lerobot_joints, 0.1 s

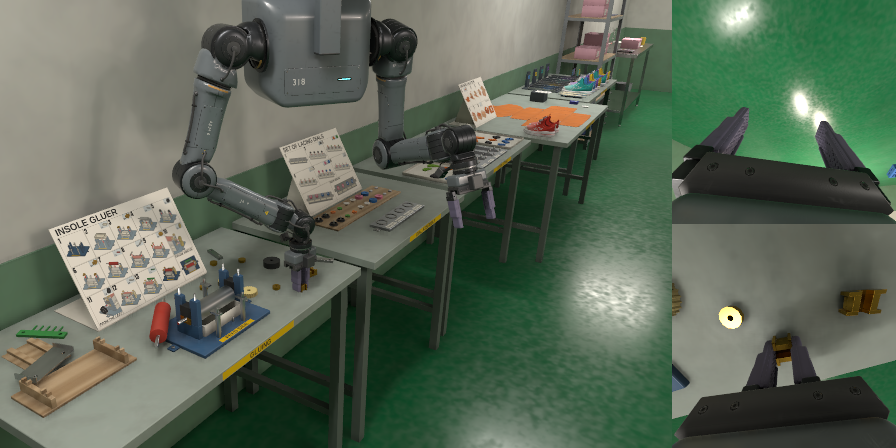R joints 1 23 -93 86 1 -64 71, 26 -39 15, 0 0 -100, -36 93 0, 23. L joints -11 6 0 126 1 -95 -1, 417 279 328, 34 8 -94, 2 100 9, 94. Torso joints 714. Base. Camera 1536 -730 908, -81 44 -38, 46 89 2
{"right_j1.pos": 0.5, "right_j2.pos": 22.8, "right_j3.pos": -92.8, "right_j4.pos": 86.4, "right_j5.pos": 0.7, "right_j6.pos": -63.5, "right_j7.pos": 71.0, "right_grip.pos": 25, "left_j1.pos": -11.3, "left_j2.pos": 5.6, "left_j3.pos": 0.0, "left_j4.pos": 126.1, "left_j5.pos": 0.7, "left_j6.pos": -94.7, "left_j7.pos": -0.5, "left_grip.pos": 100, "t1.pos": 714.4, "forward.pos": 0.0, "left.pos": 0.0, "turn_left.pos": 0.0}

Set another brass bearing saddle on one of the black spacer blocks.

{"right_j1.pos": 0.5, "right_j2.pos": 23.8, "right_j3.pos": -92.8, "right_j4.pos": 88.9, "right_j5.pos": 0.9, "right_j6.pos": -65.1, "right_j7.pos": 70.8, "right_grip.pos": 11, "left_j1.pos": -11.3, "left_j2.pos": 5.7, "left_j3.pos": -0.1, "left_j4.pos": 126.1, "left_j5.pos": 0.7, "left_j6.pos": -94.7, "left_j7.pos": -0.5, "left_grip.pos": 100, "t1.pos": 714.5, "forward.pos": 0.1, "left.pos": 0.1, "turn_left.pos": 0.0}
